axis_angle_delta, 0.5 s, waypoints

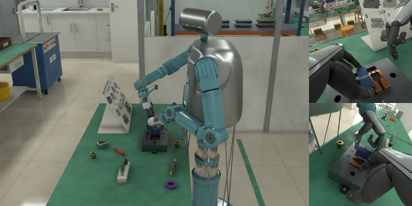R 323 -121 101, -34 -1 -94, 1 100 -1, 34, tips 15 13 124, 15 80 126, 6 43 74. L 305 13 91, 1 -52 -85, -100 -1 -1, 33, tips 16 -13 124, 15 -79 125, 6 -45 62. Base. Camera 197 1816 983, 6 -93 -38, -100 -6 -1

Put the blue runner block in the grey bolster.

right position: 0.0 0.0 0.0; gripper: 3.5; thumb: 0.0 0.0 0.0; index: 0.0 0.1 0.0; middle: 0.0 0.0 0.0
left position: 0.0 -0.1 -2.0; rotation: -0.64 -0.52 -0.56 0.1; gripper: 1.8; thumb: 0.2 -1.7 -0.3; index: 0.2 1.6 -0.2; middle: 0.0 0.0 0.0
